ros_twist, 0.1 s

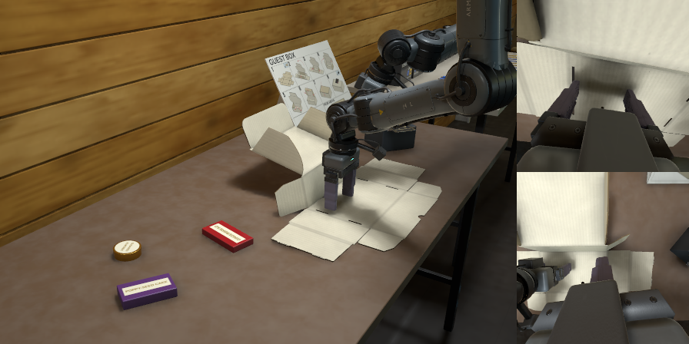R 315 -51 178, 37 -1 -93, 14 -99 6, 0. L 282 117 27, 0 0 -100, -4 -100 0, 84. Base. Camera -185 1243 611, 49 -78 -39, -85 -53 1

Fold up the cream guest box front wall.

right_twist: {linear: {x: -0.091, y: 0.031, z: -0.045}, angular: {x: -0.21, y: 0.22, z: 0.65}}
right_gripper: {position: 0.000}
left_twist: {linear: {x: 0.020, y: 0.006, z: -0.042}, angular: {x: 0.00, y: 0.00, z: 0.00}}
left_gripper: {position: 0.084}
cmd_vel: {linear: {x: 0.000, y: 0.000}, angular: {z: 0.00}}
